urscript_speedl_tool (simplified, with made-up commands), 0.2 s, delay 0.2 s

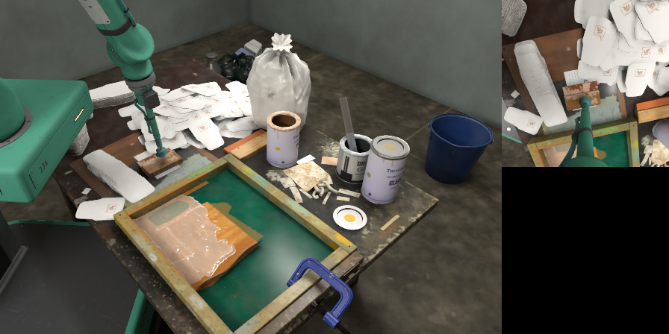R -248 703 895, 9 100 -1, 77 -6 64, 40. Camera 742, -1 64 77, 100 1 0

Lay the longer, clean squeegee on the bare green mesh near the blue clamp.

speedl(in_tool([-0.048, 0.127, -0.083, -0.27, 0.28, 0.00]), a=5)
rq_move(0)
